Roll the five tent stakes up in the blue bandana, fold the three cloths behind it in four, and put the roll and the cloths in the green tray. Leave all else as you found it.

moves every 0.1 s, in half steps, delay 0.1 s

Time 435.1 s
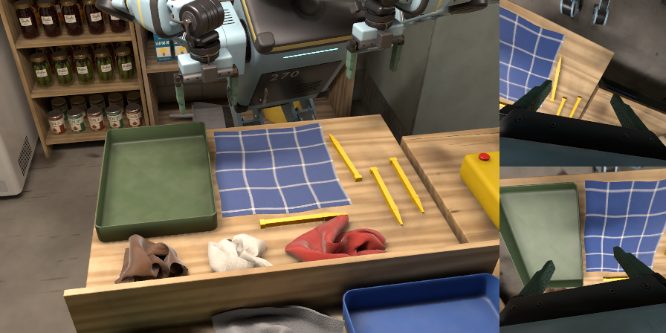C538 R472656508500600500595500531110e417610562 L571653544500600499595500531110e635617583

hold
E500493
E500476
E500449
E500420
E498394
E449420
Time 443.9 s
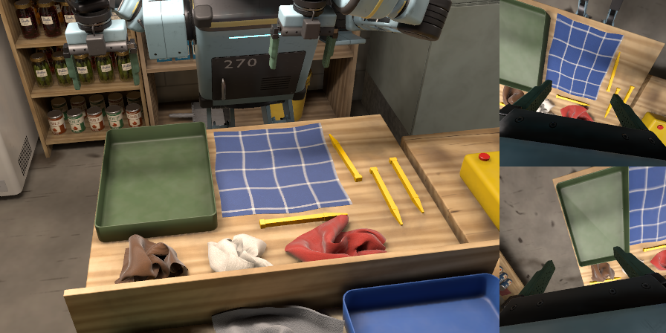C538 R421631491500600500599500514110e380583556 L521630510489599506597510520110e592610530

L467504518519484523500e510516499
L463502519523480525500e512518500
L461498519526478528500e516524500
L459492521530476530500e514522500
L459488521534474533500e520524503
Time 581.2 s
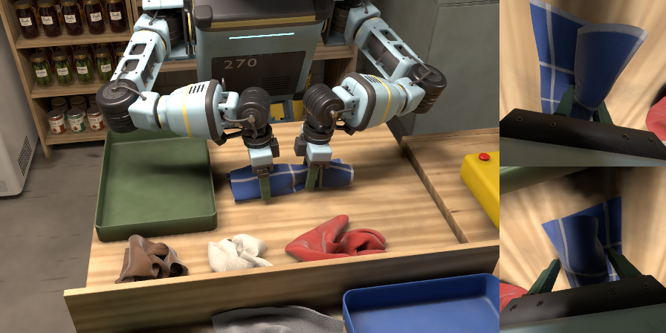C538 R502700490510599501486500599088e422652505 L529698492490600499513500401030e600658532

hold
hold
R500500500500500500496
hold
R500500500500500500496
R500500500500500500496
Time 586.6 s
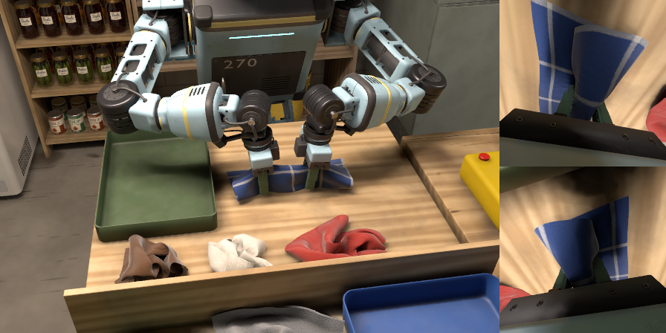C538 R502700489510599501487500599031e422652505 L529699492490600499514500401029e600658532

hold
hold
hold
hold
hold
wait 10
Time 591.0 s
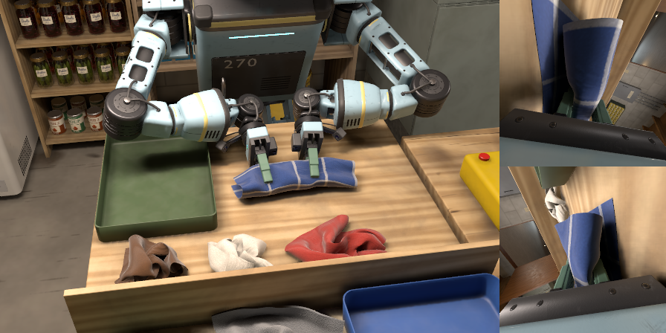C538 R505695483523537410495593537028e422658507 L532693486503537407505407463028e608667541

L498496500
L498492502500500500518
L499490506
L498488512
L497486520502500500500
L496484528508500503540
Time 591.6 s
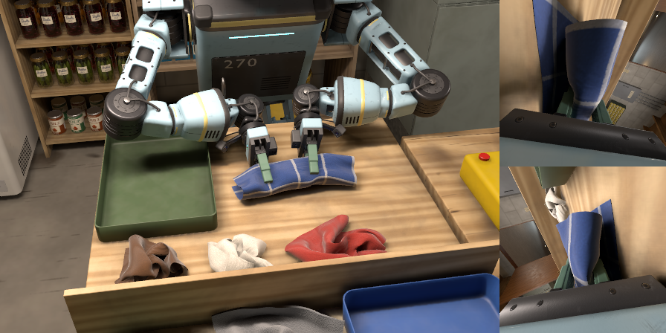C538 R505694483523537410495593537028e422658507 L532691489503539408504408462028e607666540

L495482534520500505540e499484492
L495484534532500504540
R500498500500500500505 L496484526538500505533
R500498500500500500505 L498484518538500505500
L501484510538500503500
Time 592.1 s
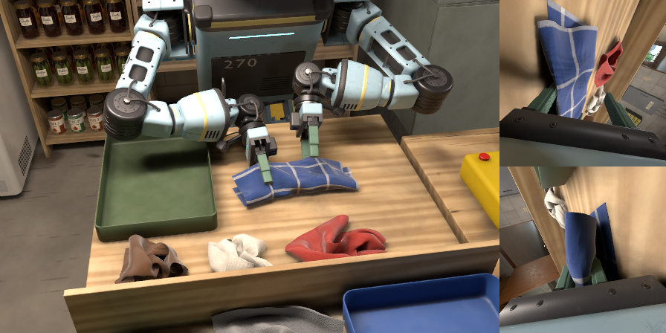C538 R505695484523538410495593537022e422658507 L531686496501560420508420441088e607663538

R500498500498500498505 L500486502538500503500
L498488498538500505500
R500500500500500500500 L501492496538500505500
L501494492538500505500
L501494490538500505500
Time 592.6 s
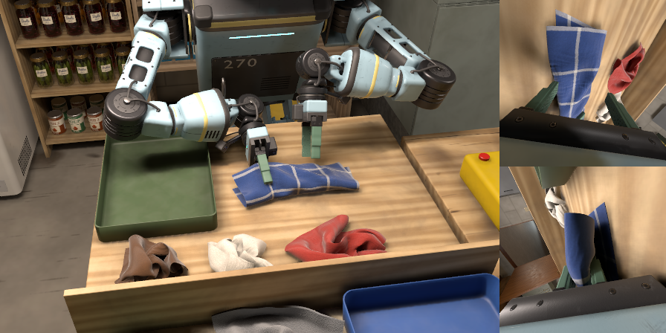C538 R505695484523537410495593537022e422658507 L531683496498584445511446417088e606657536

L501496490538500505500
L501500490538500505500
L502502488538500505500e489490490
L502504488538500505500e489476488
L501506490538500505500e488472486
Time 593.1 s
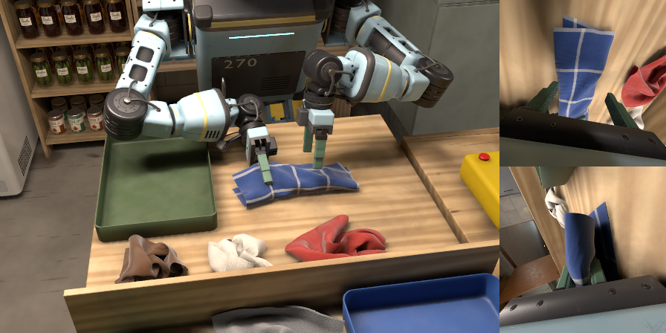C538 R505695483523537410495593537022e422658507 L531682493493597478513480403088e603655533

L501508490536500505500e486484488
L501504494522500503500
hold
hold
hold
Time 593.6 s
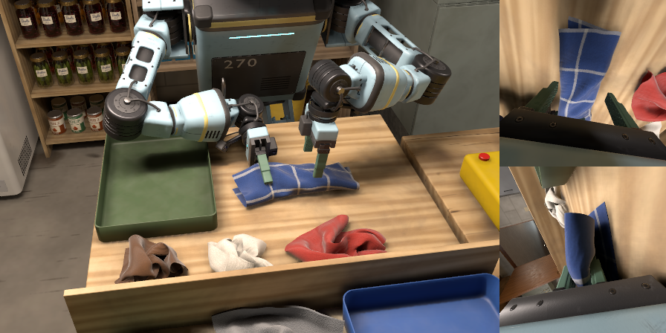C538 R505695484523537410495593537022e422658507 L531683492490599499514500401088e600651531

hold
R500504498514500502500 L502498502
R500506498530500504500 L503496505
R500506498536500503500 L503494505
R500508498536500503500e490478497 L503494505e508484501
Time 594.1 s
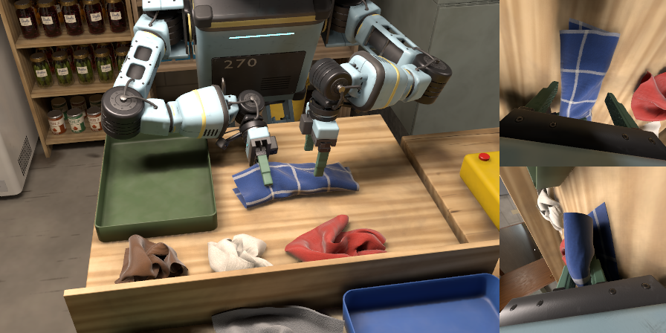C538 R505695483522550416493587549022e421657507 L532683492490599499514500401088e601651531

R498508498536500505500 L503494506e510478501
R500506498534500505500 L503492506e508478501
R500506498534500505500 L503492506
R500506500536500505500 L503494505
R500506500536500503500 L503496505
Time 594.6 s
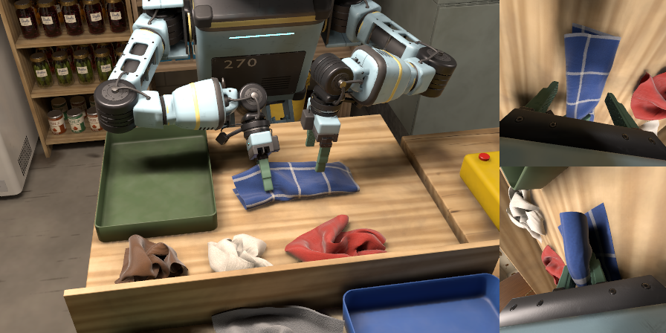C538 R505698483519577439489563577022e419651506 L533681494490599498514500401088e603646532

R500506500534502503500 L503494506
R500504500534502505500 L503492506
R500504500536500505500 L503492505
R500506500536500505500 L503494505
R500506500536500505500 L501494506
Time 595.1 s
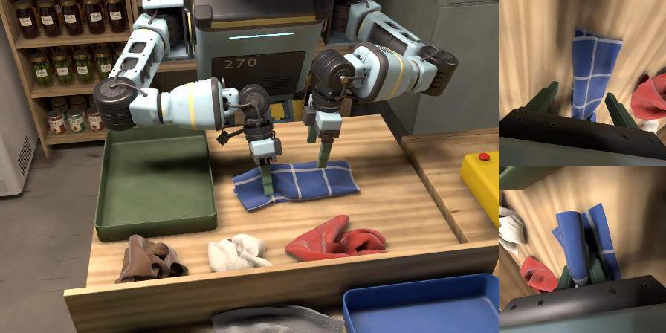C538 R505699483515593467487535593022e421650505 L534679495490599498514500401088e604646532

R500504502534500505500e515492496 L503494506
R500508502536500505500 L503494505
R500510502536500505500 L503494505
R500512502534500503500 L503494505
R500512502522500501500
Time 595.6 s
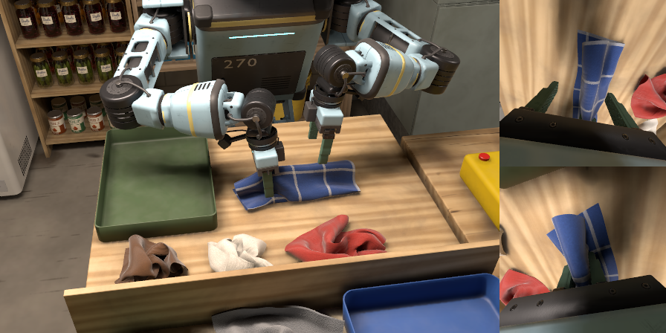C538 R505698482511599497487505599022e426649504 L534677497490599498514500401088e605645533

R497514504510500501500
hold
hold
hold
R500516502502500502540
R500516502502500502540
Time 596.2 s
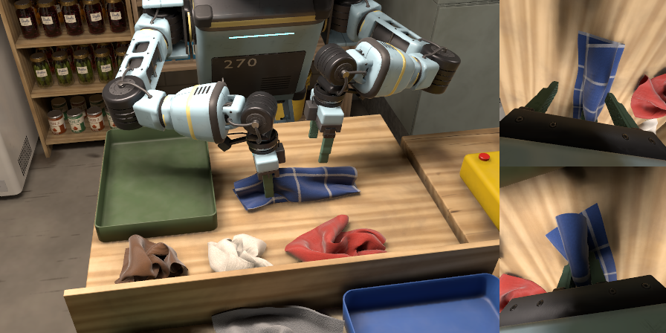C538 R505698482510599500487501599024e426649504 L534677497490599498514500401088e605645533

R498516502502500500540
R498514500502500500532
hold
hold
hold
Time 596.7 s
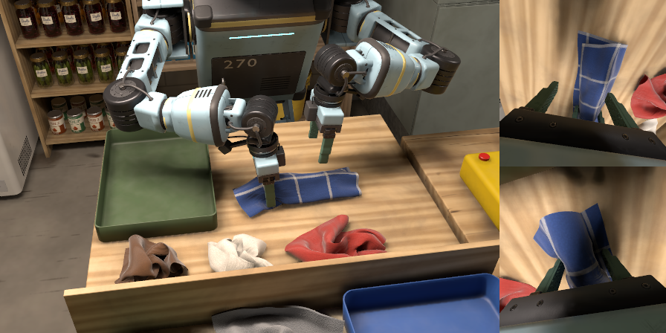C538 R505700483510599501486500599070e426650504 L535677497490599498514500401088e605645533

hold
hold
hold
R500482500 L501502504500500498496
R500464500 L503504508501500496500
R500456500 L503506510501500496496
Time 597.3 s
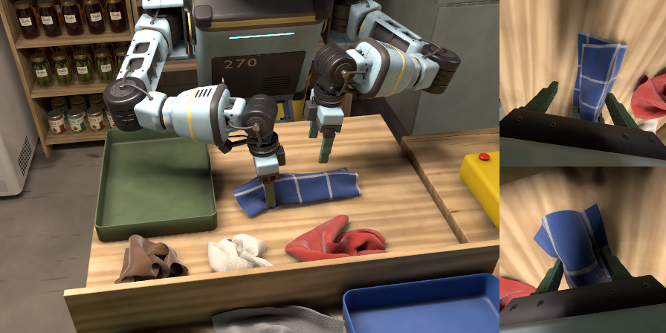C538 R505699483510599501486500599070e426649504 L535678497490600499514500401085e605645533

R500460502 L503506510501500496500e502490500
R499462504 L503506510501500494496e504486501
R497466510500500500496 L503506510
R493472519499500504500 L503506510501500496496
R490480531499500508496 L503506510501500494500
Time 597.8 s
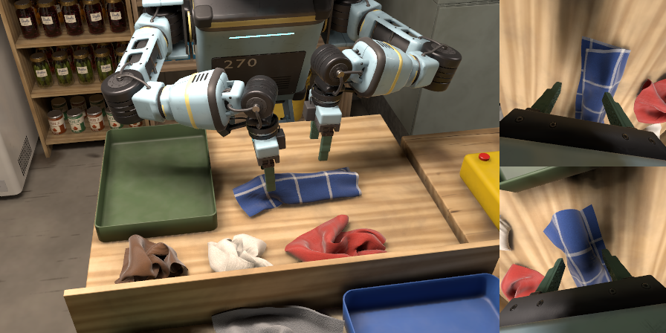C538 R505687484510599501486500599066e426643504 L535679501495600499514500401073e606644533

R489488539499500510496e496484499 L503506510501500494496e502492500
R486490542499500510496e494484499 L503506510501500496500e502488500
R486490544499500508496e496488499 L503506508501500496496e502492500
R486492541499500508496 L503506508501500496500
R491494523499500506496 L501502506500500498496
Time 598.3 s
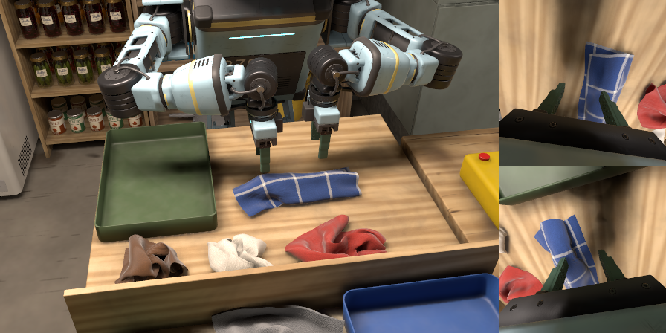C538 R502684494503600500486501599058e425640503 L536681503499600500514500401065e606642533

R497500508502500502496
R500502502502500500496 L500500500500500500496
R500500500500500500496
R500500500500500500496 L500500500500502500496
R500500500500500500496
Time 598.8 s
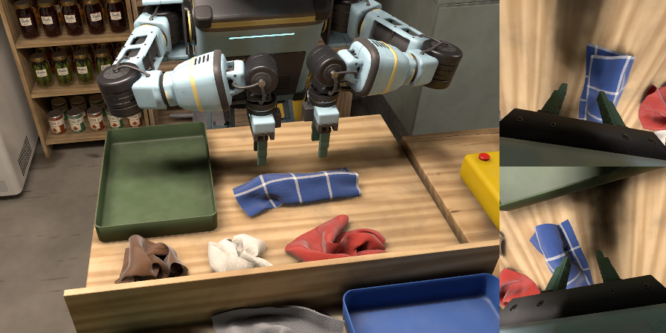C538 R501683497500600500486500599046e425640503 L536681504500600500514500401053e606642533

R500500500500500500496 L500500500500500500496
R500500500500500500496
R500500500500500500496 L500500500500500500496
R500500500500500500496
R500500500500500500496 L500500500500500500496
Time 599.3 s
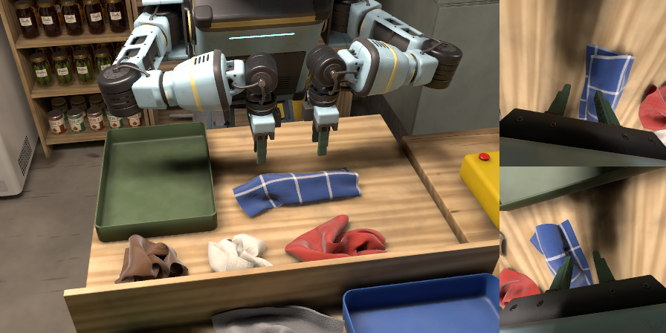C538 R501683497500600500486500599036e425640503 L536681504500600500513500401045e606642533

hold
L500500500500500500496
hold
R499506496 L502506500500500500494
R495522489 L507522505
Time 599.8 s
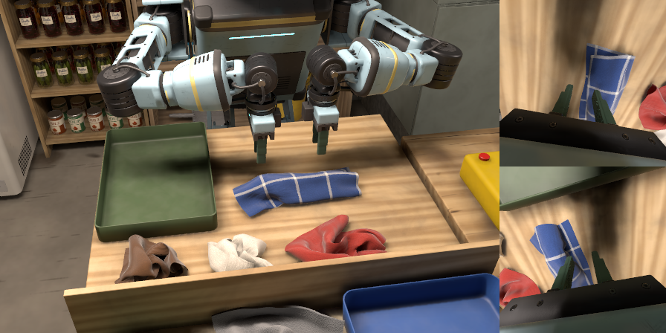C538 R501683497500600500486500599034e425640503 L536681504500600500513500401031e606642533

R492534485500500500496 L512534512
R492538483 L514538514
R492538483500500500496 L512538512500500500495
R492536485 L511536510
R494532487 L511534510
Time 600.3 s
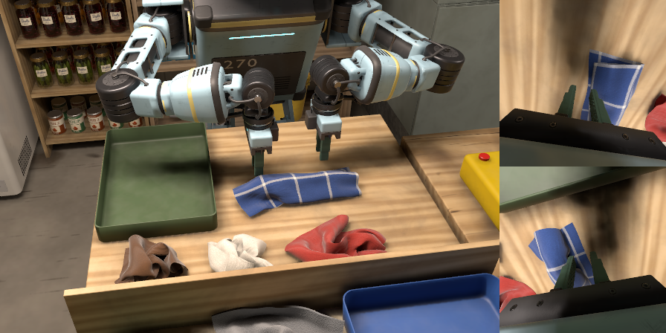C538 R499692493500600500486500599028e423645504 L539690507500600500513500401026e610648536

R495526491 L507530507
R497522495 L504526503
R498518500 L500522498
R500514500 L501518496
R500510500 L501510492
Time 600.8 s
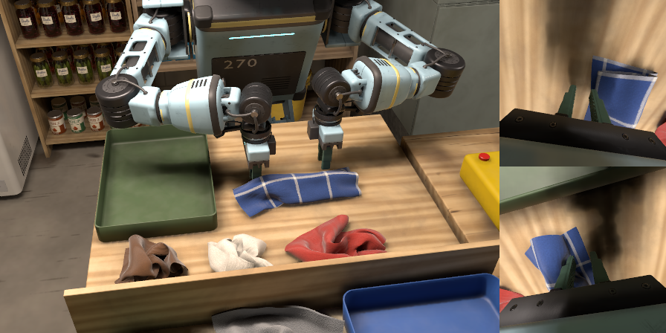C538 R498698492500600500486500599028e422648505 L541697507500600500513500401026e611651538

R500508500 L502506488
R500506500 L502502486
R500504500 L502500484
R502504500 L502500486
R502506500 L502502488
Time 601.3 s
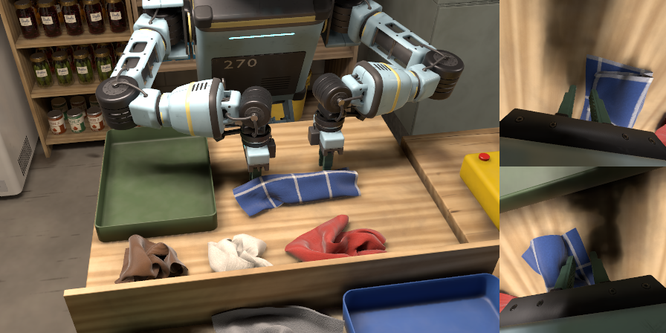C538 R498700492500600500486500599028e422649505 L541699504500600500513500401026e610651537

R500506500 L501504492
R500506500 L501504496
R500508500 L500506498
R500506500
hold
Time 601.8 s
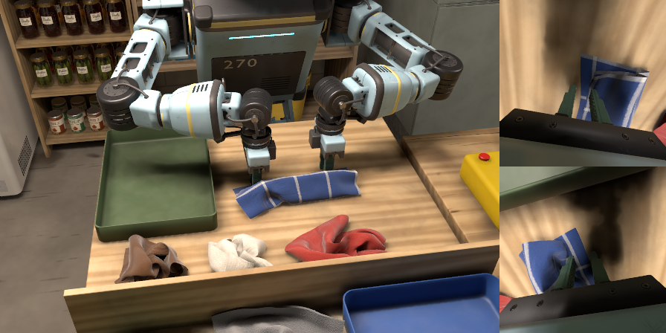C538 R498702491500600499486501599028e422650505 L542700502500600500513500401026e610652537

L500502500
hold
hold
hold
hold
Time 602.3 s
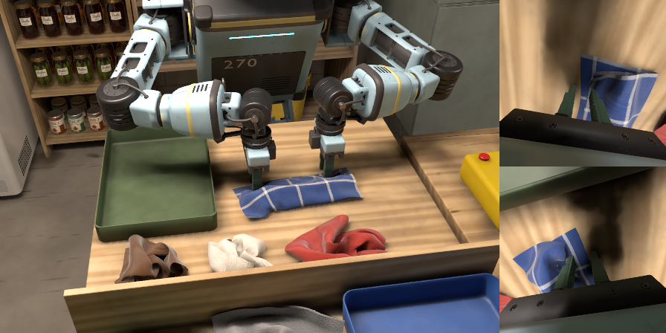C538 R498702492500600499486501599028e422650505 L541700502500600499513499401026e610652537

hold
hold
hold
hold
R500504498502500500496 L500502498502500500497
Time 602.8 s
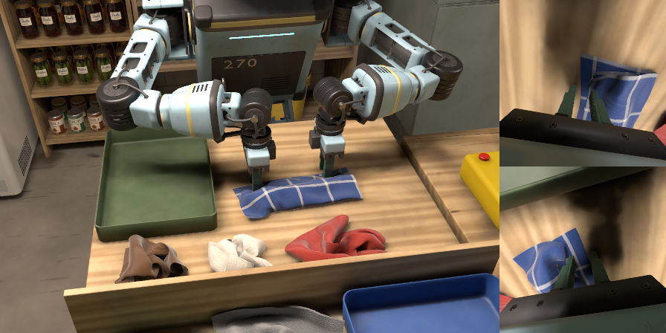C538 R498702492500600499486501599028e422650505 L542700502500600499513499401026e610652537

R500504498502500500492
L500502498500500500493
R500504500500500500495 L500502498500500500492
R500504498 L500502498
R500504498502500500496 L498502498500500500497
